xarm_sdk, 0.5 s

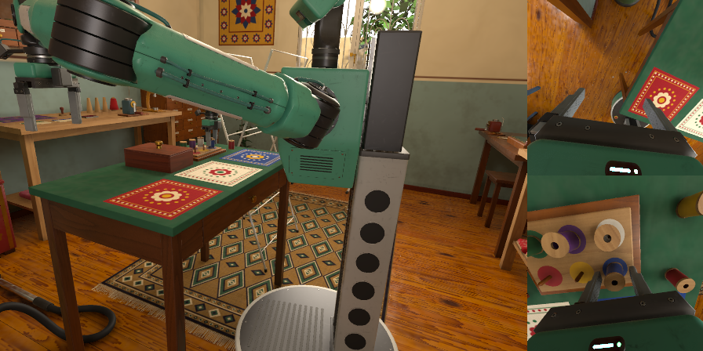R 597 -533 830, 0 0 -100, -17 -99 0, 52. L 619 352 1040, 0 0 -100, 0 -100 0, 110. Base. Camera 26 936 1148, 19 -94 -29, -98 -21 4
right.set_servo_cartesian([597.1, -533.0, 830.0, -179.9, -0.1, -9.6])
right.set_gripper_position(401)
left.set_servo_cartesian([618.5, 352.2, 1039.7, 179.9, 0.1, 0.0])
left.set_gripper_position(850)
base.move(0.0, 0.0, 0.0)

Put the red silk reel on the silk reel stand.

right.set_servo_cartesian([596.3, -532.9, 877.8, -179.9, -0.2, -9.6])
left.set_servo_cartesian([618.4, 352.3, 1039.7, 179.9, 0.1, 0.0])
base.move(-0.1, 0.0, 0.0)
